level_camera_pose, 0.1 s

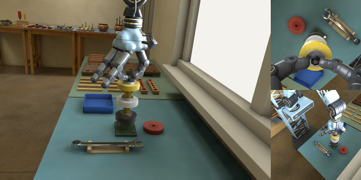R -5 236 753, 0 100 0, -74 0 -68, 18, tips 0 -25 156, 30 122 160, 0 17 159, -30 122 160. Camera 441, 3 34 94, 100 -8 0
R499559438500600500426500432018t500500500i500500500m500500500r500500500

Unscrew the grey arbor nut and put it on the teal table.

R499559438500600500435500424000t500512495i500491507m500480489r500491507
